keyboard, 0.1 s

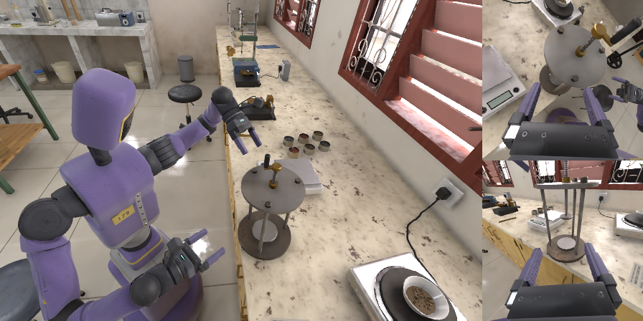R -59 559 310, 74 5 67, 67 -10 -74, 68. L 46 425 557, 53 63 -57, -59 -20 -78, 68. Camera 1516, 2 66 76, 100 -4 0

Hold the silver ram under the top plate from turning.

R> d9 f3 w11 e2 L> d1 r17 s11 i3 q2 j2 x29
